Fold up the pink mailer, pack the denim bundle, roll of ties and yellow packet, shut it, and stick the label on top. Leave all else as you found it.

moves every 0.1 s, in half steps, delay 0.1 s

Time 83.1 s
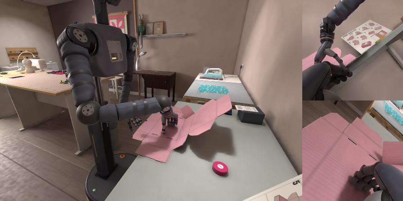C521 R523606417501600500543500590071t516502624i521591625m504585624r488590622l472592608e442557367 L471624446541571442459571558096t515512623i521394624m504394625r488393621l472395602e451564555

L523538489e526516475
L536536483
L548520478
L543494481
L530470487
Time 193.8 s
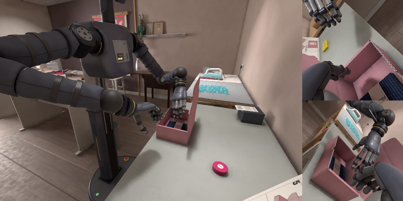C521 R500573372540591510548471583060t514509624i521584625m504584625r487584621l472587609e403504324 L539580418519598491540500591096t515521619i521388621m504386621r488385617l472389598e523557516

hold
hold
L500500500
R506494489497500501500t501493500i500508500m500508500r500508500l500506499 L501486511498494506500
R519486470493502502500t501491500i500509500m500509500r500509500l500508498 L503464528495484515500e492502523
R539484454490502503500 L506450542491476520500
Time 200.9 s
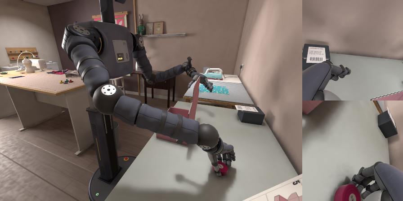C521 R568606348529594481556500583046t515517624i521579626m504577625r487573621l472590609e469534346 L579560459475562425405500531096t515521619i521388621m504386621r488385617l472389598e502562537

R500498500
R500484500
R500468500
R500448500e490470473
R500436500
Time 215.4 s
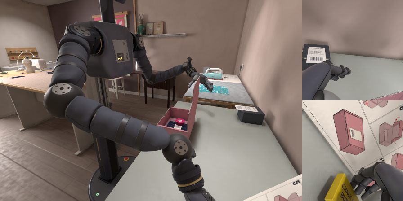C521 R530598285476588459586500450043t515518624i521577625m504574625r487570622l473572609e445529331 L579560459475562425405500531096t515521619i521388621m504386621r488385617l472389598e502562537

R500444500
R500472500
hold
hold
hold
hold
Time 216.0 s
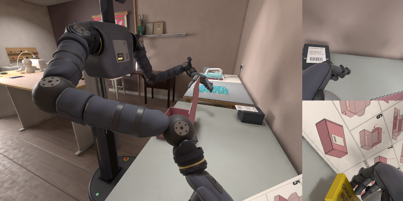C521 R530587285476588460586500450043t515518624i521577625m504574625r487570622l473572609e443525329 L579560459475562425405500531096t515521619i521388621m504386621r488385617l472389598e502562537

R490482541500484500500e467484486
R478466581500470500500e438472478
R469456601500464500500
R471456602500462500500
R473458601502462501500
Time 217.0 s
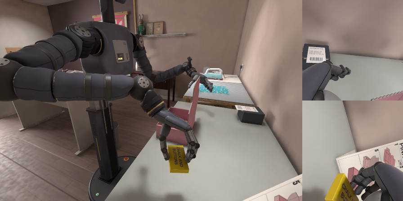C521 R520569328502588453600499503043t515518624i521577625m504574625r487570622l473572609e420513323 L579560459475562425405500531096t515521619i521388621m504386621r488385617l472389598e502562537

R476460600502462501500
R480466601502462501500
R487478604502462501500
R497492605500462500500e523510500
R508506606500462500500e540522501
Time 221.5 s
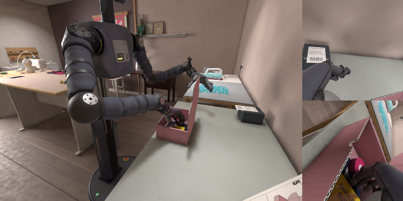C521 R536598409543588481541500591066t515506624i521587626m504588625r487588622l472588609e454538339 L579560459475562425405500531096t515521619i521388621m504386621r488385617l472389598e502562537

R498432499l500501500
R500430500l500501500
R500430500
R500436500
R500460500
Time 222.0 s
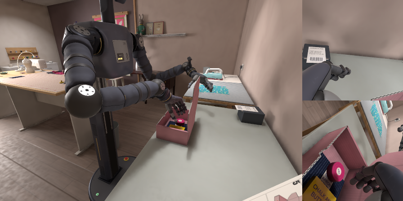C521 R536582409543588481541500591066t515506624i521587626m504588625r487588622l472590609e455532336 L579560459475562425405500531096t515521619i521388621m504386621r488385617l472389598e502562537

hold
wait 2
R500500500 Lt500499500
Lt500498501i500499499m500501500r500501500
Lt500495503i500503501m500503502r500503501l499500500
Lt500492504i500505502m500506503r500505503l500503502
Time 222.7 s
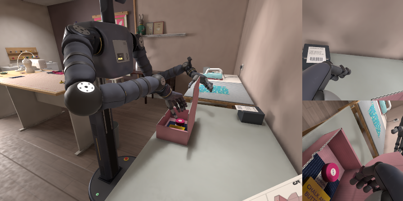C521 R536579409543588481541500591066t515506624i521587626m504588625r487588622l472590609e456530335 L579560459475562425405500531096t515519619i521390622m504387621r488386617l472389598e502562537

Lt500494503i500503501m500506504r500507504l500505503
Ll500504503
Lm500502501
hold
hold
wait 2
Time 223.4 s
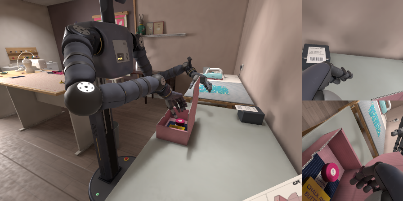C521 R536579409543588481541500591066t515506624i521587626m504588625r487588622l472590609e456530335 L579560459475562425405500531096t515512623i521398625m504393625r488393622l472395602e502562537

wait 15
R497464503511510504500t500503500i500498500m500497500r500498500l500499500e499486491 Lt500493501i500501500m500503500r500503500l500502501
R492430504521520505500t500511500i500490500m500489500r500489500l500490500e494478485 Lt500484501i500509500m500511500r500511500l500508504
R490414503527524507500t500512500i500489500m500488500r500488500l500489500 Lt500484501i501509500m500513500r500512500l500508504
R490416503526524509500t500504500i500499500m500499500r500495500l500495500 Lt500487500i501507499m500512500r500512500
R490416503526526509500t501517498i500492499m500496499r500496500l500497500 Lt500487500i500508499m500512500r500512500l500506503
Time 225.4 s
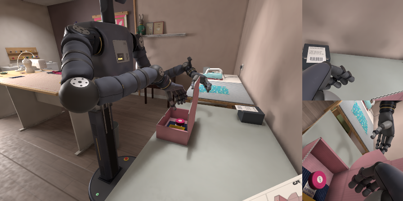C521 R534565410537592489553489584046t515516624i521577626m504577626r487577622l473579609e455526333 L579560459475562425405500531075t515497624i521408626m504405625r488404622l472403606e502563537

R490418503526526509500t500503500i500496500m500496500 L500500500500498500500t500486500i500510499m500512500r500512500l500513503
R492418504526524509500t500504500m500497500 Lt500493500i500511500m500512500r500512500l500518502
R490418503526524509500t499495501m500498500l500499500 Lt500496500i500511500m500511500r500511500
R490418503526524509500t500497500 Lt500498500i500505500m500505500r500505500l500504500
R492420499525524509500 Li500504500m500504500r500504500l500502500
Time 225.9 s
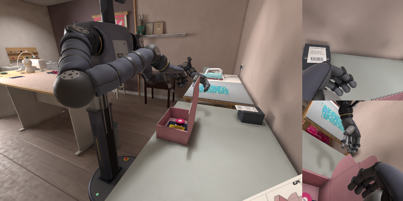C521 R531543412528596505572476565038t515521624i521574626m504575625r487575622l473577609e454522331 L579560459476562425405500530046t515484624i521423625m504423625r488423622l472422609e501563537

R493428489525524507500 Lt500501500i500501500m501500500l500501500
R493440478527526507500 Lt501491499i500506500m500503500
R494454462526526509500 L498500499t500498500i500501500m500501500
R497466446526524509500 Lt500491499i500505500m500503500
R500480432527524507500 Lt500503500i500498500m500499500
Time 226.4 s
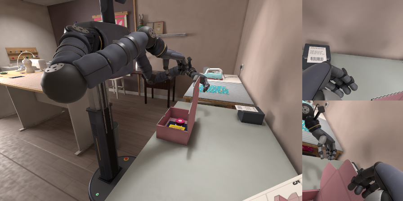C521 R529526406523595522586469540040t515519624i521574626m504574625r487575622l472577609e451517328 L579560459476561425405500530037t515478624i521427625m504426625r488425622l472423609e501563537

R502490422527524507500 Lm500499500
R502494416526524509500
R502496414526526509500
R504500417525526509500e436478490 L499500502
R504506421525524509500
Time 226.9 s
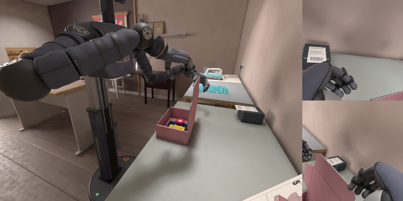C521 R530524386523589540595470511040t515519624i521574626m504574625r487575622l472577609e432514323 L579560459476562425405500530040t515481624i521426625m504425625r488425622l472423609e501563537

R503516429527524507500 L499500502500498500500
R505530438527524507500
R507546449526526509500
R510560459526526509500
R511572468525524509500
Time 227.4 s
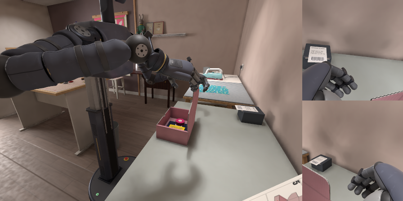C521 R532533369528578557596480480040t515519624i521574626m504574625r487575622l472577609e419512323 L579560459477562425404500530040t515481624i521426625m504425625r488425622l472423609e501563537

R511578474525524509500
R510582476525526509500
R510582476526526509500
R510582476527524507500
R510576478523522506500 L498500499
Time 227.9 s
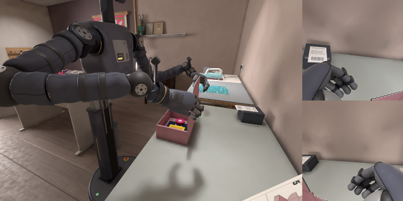C521 R535552363535566566591493458040t515519624i521574626m504574625r487575622l472577609e417518325 L579560459477562425404500530040t515481624i521426625m504425625r488425622l472423609e501563537

R506548487513514505500
R501516496506506502500
R501500498
hold
hold
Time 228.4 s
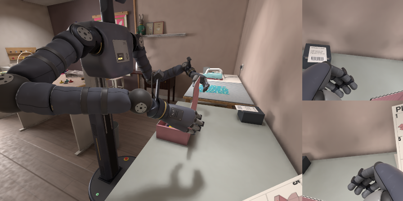C521 R536560361540561569587500450040t515519624i521574626m504574625r487575622l472577609e417522326 L578560459477562425404500530040t515481624i521426625m504425625r488425622l472423609e501563537

hold
Re498514506
R501500503e495534515
Re494548523
Re495554528
Re497558533
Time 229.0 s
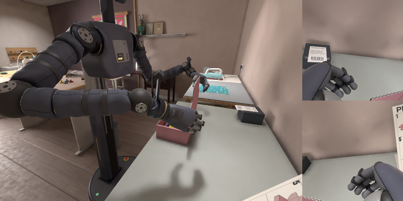C521 R537560361540561568587500450040t515519624i521574626m504574625r487575622l472577609e416531331 L578560459477562425404500530040t515481624i521426625m504425625r488425622l472423609e501563537

Re500562538
R499498502e504562544
Re508564549
Re513564553
Re518564557
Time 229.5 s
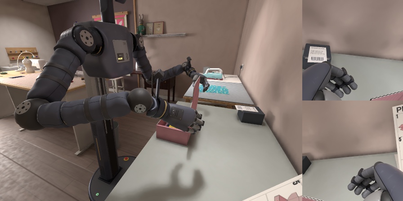C521 R537560361540561568587500450040t515519624i521574626m504574625r487575622l472577609e417544340 L578560459477562425404500530040t515481624i521426625m504425625r488425622l472423609e501563537

Re525562562
Re529556563
Re522536546
hold
L500500500
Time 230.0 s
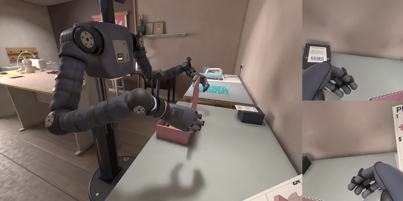C521 R536560361540561568586500450040t515519624i521574626m504574625r487575622l472577609e422559355 L578560459477562425404500530040t515481624i521426625m504425625r488425622l472423609e501563537

hold
hold
R507500517t500504500i500495500m500496500r500495500l500497500 L493500483t500497500i500504500m500504500r500504500l500505500
R512500534i500494500m500495500l500496500 L486500468500498500500t500496500i500505500m500505500r500505500l500506500e495512477
R515500541t500504500i500494500m500495500r500495500l500496500 L482498460i500505500m500505500r500505500l500506500
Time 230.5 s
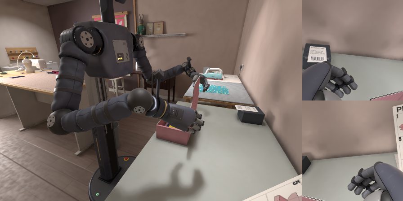C521 R537560362540561568586500450038t515520624i521573626m504573625r487573622l472576609e423559355 L578560458477562425404500530039t515480624i521426625m504426625r488426622l472424609e501563537

R515500541t500504500i500494500m500495500r500495500l500496500 L482498460t500497500i500505500m500505500r500505500l500505500
R516500539i500494500m500495500r500495500l500495500 L482500460t500497500i500505500m500505500r500505500l500505500
R514500539t500503500i500494499m500495500r500495500l500495500 L485500465500498500500i500505500m500505500r500505500l500505500
R509498524t500504500i500494499m500495500r500494500l500495500 L491498478t499497500i500505500m500505500r500505500l500505500
Ri500495500m500495500r500494500l500494500 L496498492t499497500i500505500m500505500r500505500l500505500
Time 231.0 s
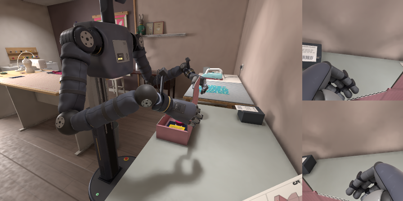C521 R541560373540561568586500450023t515526624i521563626m504565625r487565622l472569609e427562360 L574560448478562424404500528025t516475624i521435625m504435625r488435622l472433609e500566530

Rt500504500i500496500m500495500r500494500l500494500 Lt500497500i500505500m500505500r500505500l500505500
Rt500504500i500496500m500495500r500494500l500494500 Lt500496500i500505500m500505500r500505500l500505500
Rt500504500i500495500m500495500r500494500l500494500 Lt500496500i500505500m500505500r500505500l500505500
Rt500504500i500496500m500495500r500494500l500494500 Lt500496500i500505500m500505500r500505500l500505500
Rt499504500i500495500m500495500l500494500 Lt500496500i500506500m500505500r500505500l500505500
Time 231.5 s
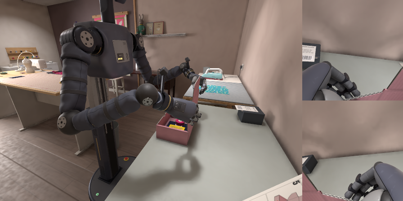C521 R541560374540561568586500450009t516532624i521555625m504557625r487555622l472560610e427563360 L573560447478562424404500528013t515470624i521443626m504443625r488443622l472441609e499566530

Rt499505500m500495500l501495500 Lt500496501i500506500m500505500r500505500l500504500
R495500502499508502500t500501500i500498500m500499500r500498499l501496500 L496500501500492500500t500496501r500500499
R490500505497516501500t500504499i500499499m500500499l500495500 L489500502503482499500t500495500
R487500508497520501500t501508497i499497498m500499499 L484500503503478499500t500495500
R486500510497522501500t501511496i499496498m500498499 L484500503502478501500t500495499i500504499m500502499l500504500
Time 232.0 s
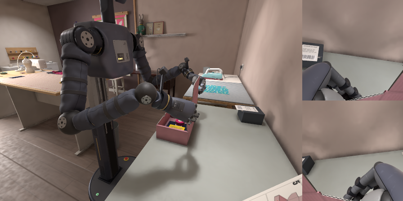C521 R540560374544562565582500443001t515535624i521550625m504552625r487552622l472551610e425565363 L572560447485562423402500520001t515465625i521449626m504448626r488445621l472447609e495568529

R490500511499522502500r501497499 L485500501502478501500t501491497i499507498m500504498
R492500512499524502500t501510497i500495499m500497499 L485500499502478501500t501488495i499508497m500505497r500501499
R492500512499524502500r501496498 L484500499502478501500r500502499
R489500513497524501500r501495498 L482500498502478501500t502488496i500506498
R490500518499524502500 L480500495504478499500t503488496r500501500
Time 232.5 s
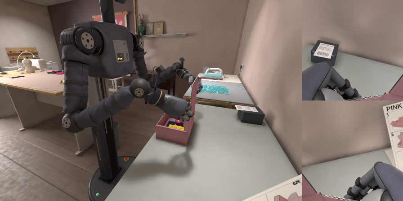C521 R538560375555564554570500429000t514536624i521549625m504552625r487554623l472549610e423569372 L570560448499564423400500502000t514464624i521452625m504448625r488445621l472451609e487571524

R491500520499524502500t502510497 L481500493504476501500i499505498e469508474
R493500521499524502500 L482500492502476501500e475504487
R493500521499522504500e505512546 L480500491502478501500e481504493
R494502523499522504500e505508527 L479500488502480501500r500503499e487504495
R496502524499522502500e506504515 L479502486502480501500i500507498m501505498r500501500e492502493
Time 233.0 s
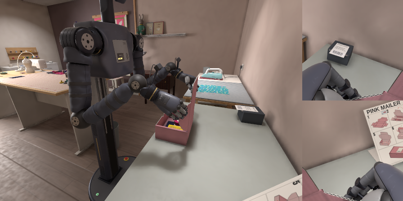C521 R535560378564566539553500415000t515537624i521551626m504552625r488552622l472549610e423572386 L566560448515566426402500480000t514463624i520451625m504448625r487445621l472451609e480573520

R496502524501522503500t502508498i499493497r500498499e507502511 L480500485502480501500e494502492
R498504525501522504500e511502512 L480502485503480503500e496502488
R495506532498526506500e517504523 L473504480503476503500e491504476
R494506542498528506500e523506531 L465506477506472502500e488506466
R491510545500526506500e522504527 L462508476506474502500e492504470
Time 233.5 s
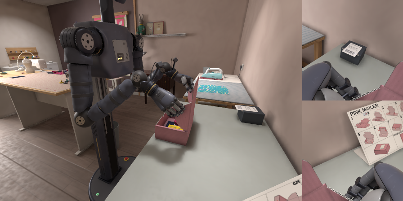C521 R533560383570568523532500405000t516538624i521552626m504551625r488550621l472549610e425573390 L561560446529568433408500460000t515463624i522449626m505449625r487446621l472451609e478573517

R492514542500522506500e520502515 L464510477505478504500e498502480
R489518538500518506500e512500502 L466514482503484503500t500490497m500501499r500501500e502500494
R485522537501512504500t498508497e505498493 L465520486501488503500e501498509
R482528534501506504500e491498482 L463526491501494503500e504496525
R479534531501502503500e481498476 L463534496501498503500e502496537
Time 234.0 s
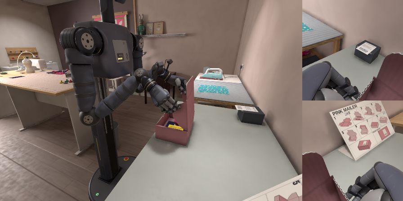C521 R529562391571570508511500401001t518536624i521555627m504549624r488550621l472549610e428574393 L553562443542570442418500442000t517464625i522447627m505452624r487446621l472451609e476574514

R476542528e468498483 L466542501e488494540
R473548524e456498491 L467548503e474494540
R476552521t496509497e453496496 L469552504e470492538
R479552518e459494496 L473552503e474490533
R485546514 L480546502t498489497i498514495r500501500e479492529
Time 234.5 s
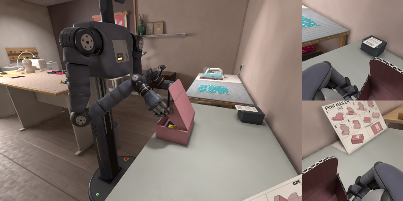C521 R521570396572570506508500400002t517535624i521556627m504549624r488550621l472549610e419573389 L543570446543570443420500440001t518464625i522445627m505451624r487447621l472451609e471572524

R490540509 L485540501e486492523
R494536506 L489536501
R494532504501494503500 L493532502501506503500
R492530504 L494530504
R495526502501492503500 L497526503501506503500
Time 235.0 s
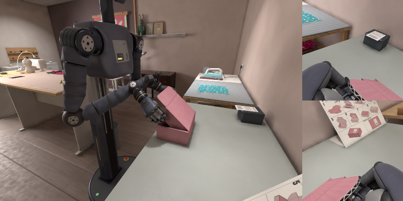C521 R518579398571570507510500400002t516535624i521555627m504549624r488550621l472549610e411572388 L540579448542570442419500441002t516465625i521446627m505451624r487448621l472451609e467570531

L498518499
R501510503499496502500
hold
hold
R504504501t499507498i500491497
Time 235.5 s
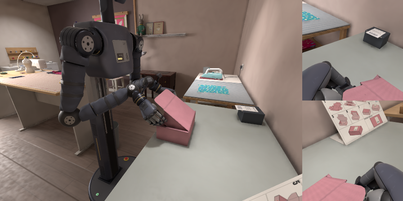C521 R516582398571570508512500401002t515535624i521555627m504549624r488550621l472549610e409571386 L539582449541570442418500442001t516465625i521446627m505451624r487448621l472451609e466569533

R502502501t500502499i500497499
R502500501t500499500i500501500m500501500r500501500l500501500
R500498500t500498500i499502500m500503500r500503500l500503500
R496498501t500497500i500503500m500504500r500504500l500504500
R489498502t500496499i500504499m500505500r500505500l500505500
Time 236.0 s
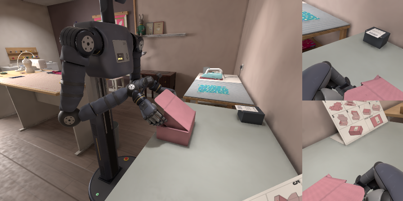C521 R516581397571570509512500401007t516533625i521558627m504551624r488551621l472551610e409571386 L539582449541570442418500442001t516465625i521446627m505451624r487448621l472451609e466569533

R478498507t500490500i500515499m500514501r500514500l500519500 L499506497
R468500506499498502500t499483500i500516497m500523501r500523501l500523500e472490490 L499506497
R460502480494490504500t499477500i500525496m500525501r500526501l501522501e463478455
R458500450489482509500t500474500i500525498m500524501r500527500l498525498e454462418
R462496427487476514500t500477500i500524501m500526501r500519501l500522496e459448399
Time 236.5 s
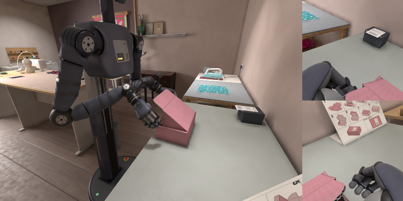C521 R509581396568572510517497402055t515511625i521584624m504578625r488579622l472579611e403568382 L539582449541570442418500442001t516465625i521447627m505451624r487448621l472451609e466569533

R476490424486474516500t500481498i500518500m500524499r500520500l502516495e471440395
R508480433486472516500m500516499l502510495e509450401
R542468445486470516500i500503499r500510499l500508496e548466415
R573458460487468519500r500506499l499506497e584484434
R593452477487468519500e610496451
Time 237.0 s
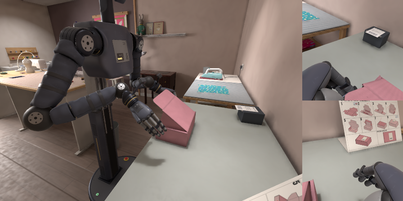C521 R512575378552584516546489412096t515488623i521606624m504606625r487606622l472604603e406555354 L539582448541570442418500443001t516465625i521447627m505451624r487448621l472451609e466569533

R598454504488468517500e626504474
R598458530488466515500e630506490
R593464549489466513500e628502504
R587470560489466513500
R574484574489466513500
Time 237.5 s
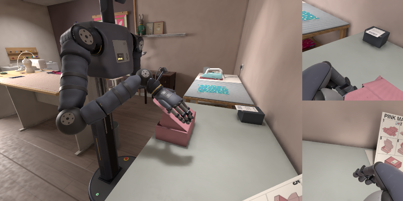C521 R534566385535591520569488429096t515488623i521606624m504606625r487607621l472604602e434556351 L539582448541570442418500443001t516465625i521447627m505451624r487448621l472451609e466569533

R561500587492464512500
R552510594492464512500
R547514597492464512500e580492538
R546516599492466512500e577488541
R546518599494466513500e575484547
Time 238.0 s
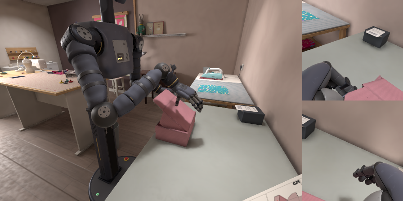C521 R549567408517596520590493456096t515488623i521606624m504606625r487607621l472604602e459555360 L539582448541570442418500442001t516465625i521447626m505451624r487448621l472451609e466569533

R546516599494464513500
R542514593494466513500
R526510558495480507500
R510504520
hold
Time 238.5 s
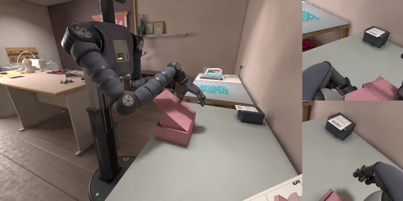C521 R558571430503599516598500480096t515488623i521606624m504606625r488607621l472604602e476550373 L539582449541570442418500443001t516465625i521447626m505451624r487448621l472451609e466569533

hold
hold
hold
hold
hold
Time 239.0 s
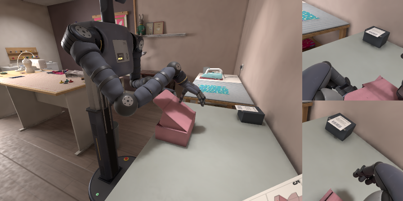C521 R558571429504598517598500480096t515488623i521606624m504606625r488607621l472604602e476551373 L539582448541570442418500443001t516465625i521447626m505451624r487448621l472451609e466569533

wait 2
L500502500t499492497i499509497r500501500
L500500500t500497499i500503499r500501500
L501498503t500501500i500499500m500499500r500499500l500499500
L501496503t500502500i500496501m500497500r500497500l500497500
L496496505t500502499i500495500m500496500r500495500l500496500
L489496509t500503499i500494500m500495500r500495500l500495500
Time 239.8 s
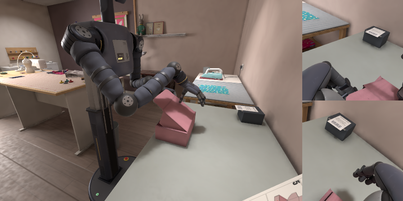C521 R558571429504598517598500480096t515488623i521606624m504606625r488607621l472604602e476551373 L539582449540571442418500443005t516468625i521446627m505449624r487446621l473449609e467569533

L476498513t499510499i500486499m500486501r500491500l500487500
L474498521501502498500t499518499i500478499m500483501r500481500l499479500e485486531
L486498542498504493500t499522500i500476499m500475502r500476500l499475501e495470564
L509498560498510489500t500514500i500481499m500483501r500482500l498481501e510454592
L542502557495518490500t500506500m500487500r500489500l501488499e543448595
